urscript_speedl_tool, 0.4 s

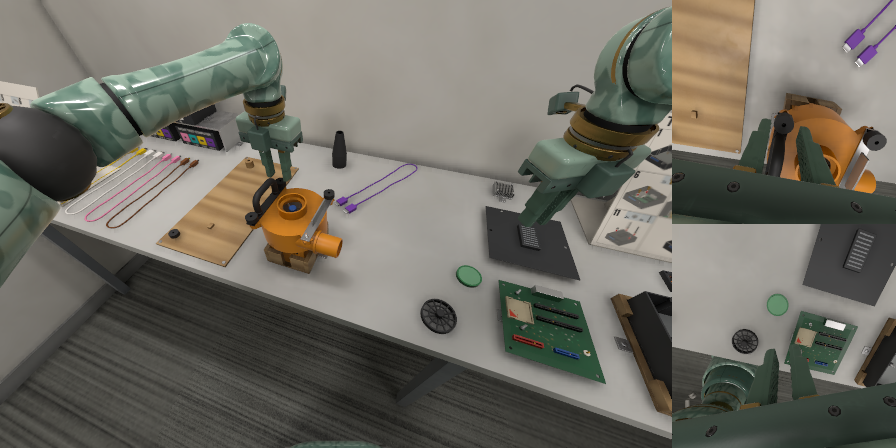R 302 274 263, 2 100 0, 99 -2 17, 14. L -123 326 443, 0 100 0, 93 0 -36, 30. Base. Head 0 48. Camera 1293, 0 74 67, 100 0 0

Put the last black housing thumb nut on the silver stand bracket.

speedl(in_tool([0.000, 0.000, 0.000, 0.00, 0.00, 0.00]), a=5) # right
rq_move(223) # right
speedl(in_tool([-0.015, -0.063, -0.177, 0.00, 0.00, 0.00]), a=5) # left
rq_move(186) # left
set_base([0.000, 0.000, 0.000])
set_head([0.00, 0.00])
